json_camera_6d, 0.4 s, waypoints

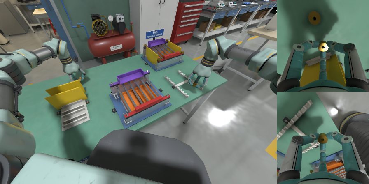R 357 -50 642, 0 66 75, -61 59 -52, 22, tips 0 -20 146, 17 9 145, -16 9 145. L -422 -80 718, 0 66 75, 87 -37 32, 22, tips 0 20 145, 16 -10 144, -15 -9 144. Base. Camera 1334, 0 -66 -75
{"right": {"position": [0.357, -0.050, 0.642], "rotation": [0.791, 0.458, -0.406, -0.612, 0.594, -0.522], "gripper": 0.022, "thumb": [0.000, -0.020, 0.146], "index": [0.017, 0.009, 0.145], "middle": [-0.016, 0.009, 0.145]}, "left": {"position": [-0.422, -0.080, 0.718], "rotation": [-0.491, -0.651, 0.579, 0.871, -0.368, 0.324], "gripper": 0.022, "thumb": [0.000, 0.020, 0.145], "index": [0.016, -0.010, 0.144], "middle": [-0.015, -0.009, 0.144]}, "base": [0.000, 0.000, 0.000]}

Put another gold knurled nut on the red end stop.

{"right": {"position": [0.249, -0.040, 0.565], "rotation": [0.950, -0.232, 0.209, 0.312, 0.716, -0.625], "gripper": 0.007, "thumb": [0.000, 0.002, 0.134], "index": [-0.006, -0.008, 0.130], "middle": [0.007, -0.008, 0.129]}, "left": {"position": [-0.359, -0.111, 0.608], "rotation": [-0.635, -0.581, 0.509, 0.773, -0.474, 0.422], "gripper": 0.007, "thumb": [0.000, 0.002, 0.136], "index": [-0.006, 0.004, 0.130], "middle": [0.007, 0.004, 0.130]}, "base": [0.000, 0.000, 0.000]}
